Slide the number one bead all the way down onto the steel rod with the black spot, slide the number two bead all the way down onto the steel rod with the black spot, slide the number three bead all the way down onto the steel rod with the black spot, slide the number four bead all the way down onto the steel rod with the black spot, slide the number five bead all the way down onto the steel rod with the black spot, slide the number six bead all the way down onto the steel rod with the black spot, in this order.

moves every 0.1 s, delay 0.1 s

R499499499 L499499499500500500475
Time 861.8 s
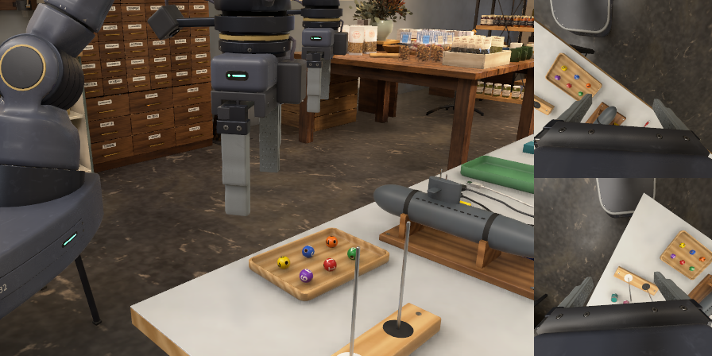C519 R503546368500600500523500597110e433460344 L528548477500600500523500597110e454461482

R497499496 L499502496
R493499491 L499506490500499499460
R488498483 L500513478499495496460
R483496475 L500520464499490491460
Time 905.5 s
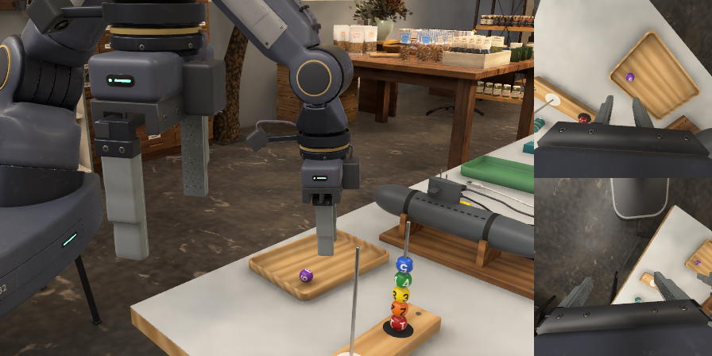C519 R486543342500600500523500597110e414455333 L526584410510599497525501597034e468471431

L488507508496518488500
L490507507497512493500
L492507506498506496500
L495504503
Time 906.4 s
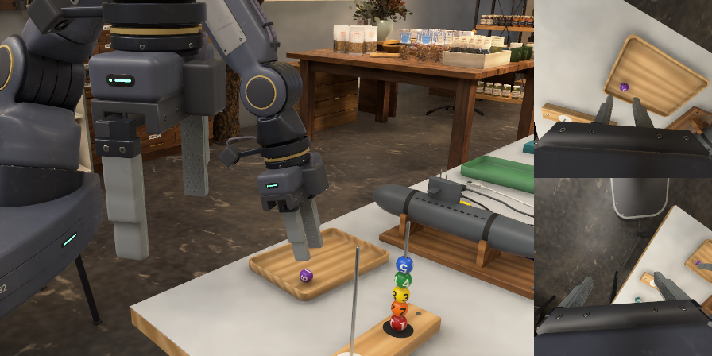C519 R486543342500600500523500597110e414455333 L520587413523596487547500588034e466467440

L499514501
L499519501
L499522501
L499518501
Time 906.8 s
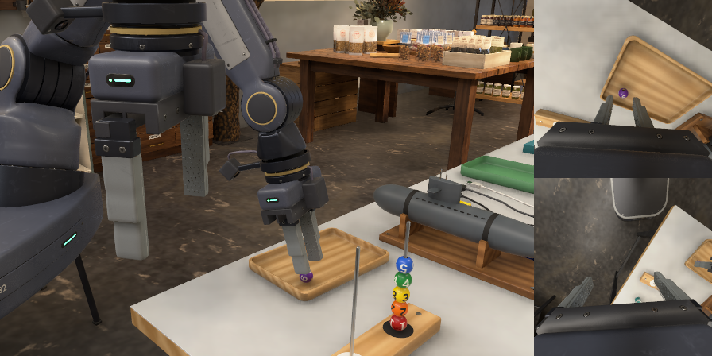C519 R486543342500600500523500597110e414455333 L521594414523597488547500588034e469469438

L499511501500500500482
L499504501
L499501500
hold
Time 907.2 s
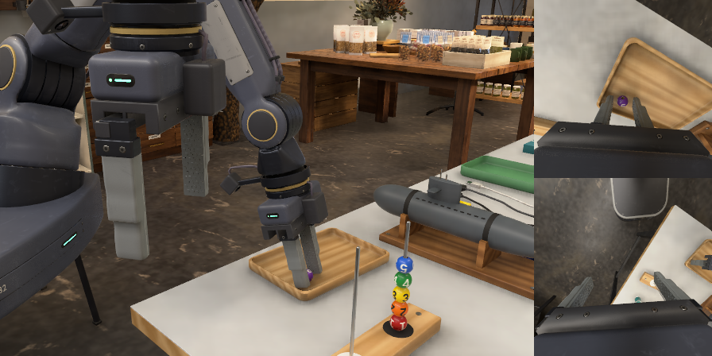C519 R486543342500600500523500597110e414455333 L521598414523597488547500588034e472473437

hold
hold
L499498500
L500492500
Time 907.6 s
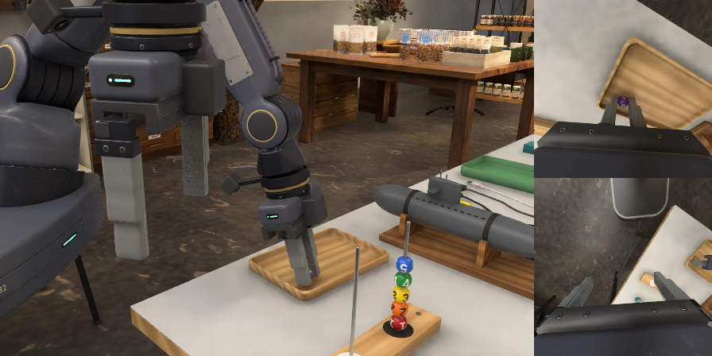C519 R486543342500600500523500597110e414455333 L521598414523597488547500588019e472473437

L500483500500499501496
L502471498502494504500
L503464496504487509500
L504464493506480514500e485496478
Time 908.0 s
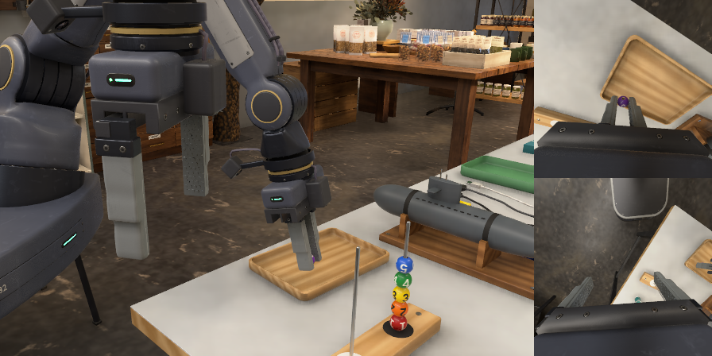C519 R486543342500600500523500597110e414455333 L521590413520598490542501591019e469470437

L505470493506476518500e496505477
L505475492504475519500
L506477492502475519500
L506478491501475520500
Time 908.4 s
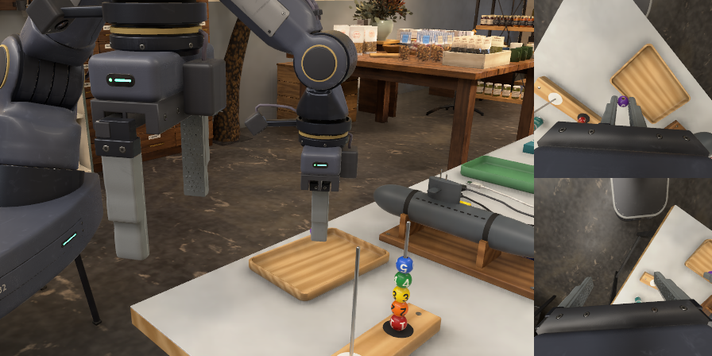C519 R486543342500600500523500597110e415454333 L523579410500600500514500599019e466470430

L506478489499475520500
L507479488497475520500
L507480487495474519500
L508481487493474518500
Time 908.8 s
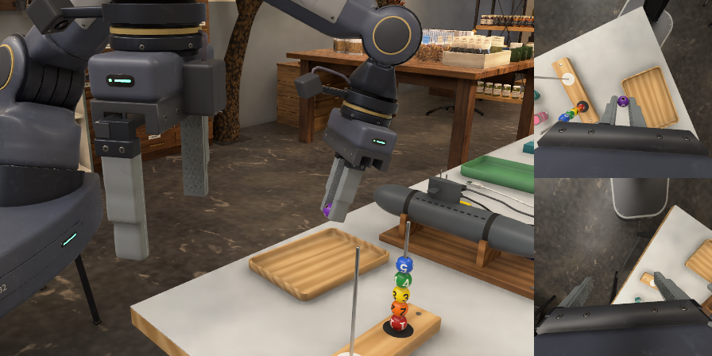C519 R486543342500600500523500597110e414454333 L527569405470595492473500596019e474479429

L509482485491475518500
L510483484489475517500
L511485483488475516500
L512486482487474515500
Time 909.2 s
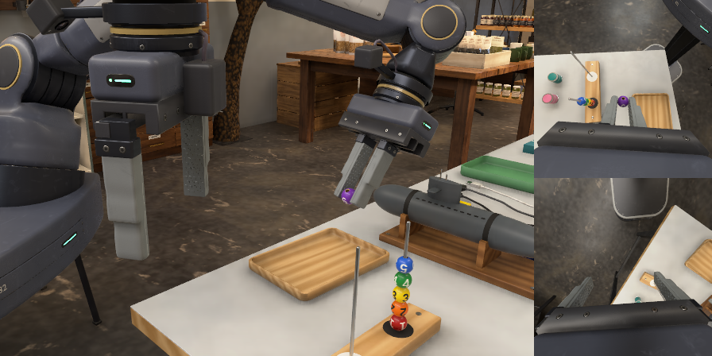C519 R486543342500600500523500597110e414454333 L531561398455583466440500580019e484488434

L512487481486474513500
L513489479484474512500
L514491478483475510500
L517493477485478508500
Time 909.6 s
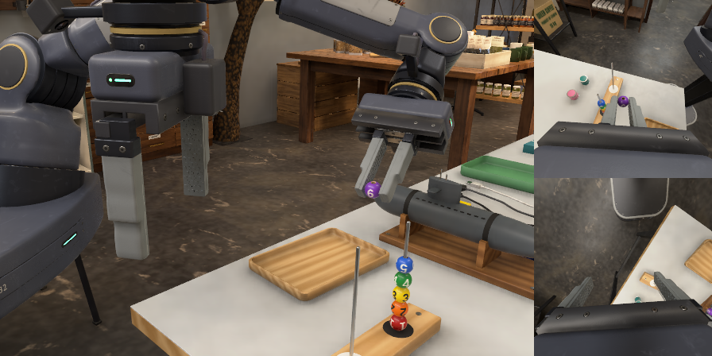C519 R486543342500600500523500597110e414454333 L536557391457567439418500557019e488492442

L517494476488482506500
L513497480492489503500
L508500487
L504500494
